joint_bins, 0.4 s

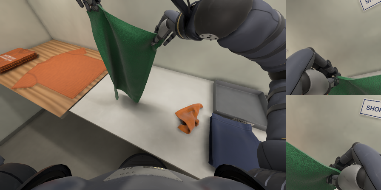R joints 99 38 -63 127 53 -89 99, 499 -41 418, 40 45 -80, 92 -17 37, 0, tips 14 40 125, 22 51 126, 5 51 127, -12 47 122, -28 49 110. L joints 129 51 -84 113 77 -74 65, 521 145 507, 41 -21 -89, -90 7 -44, 0, tips 15 -47 123, 22 -57 127, 5 -48 122, -12 -47 121, -28 -49 109. Torso joints 662. Base. Head 0 52. Camera 126 0 567, 62 0 -78, 0 -100 0

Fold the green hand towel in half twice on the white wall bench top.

144 133 137 130 158 120 96 0 128 128 128 128 128 128 128 128 128 128 128 128 128 128 128 130 138 134 150 138 120 133 0 128 128 128 128 128 128 128 128 128 128 128 128 128 128 128 128 128 128 128 128 128
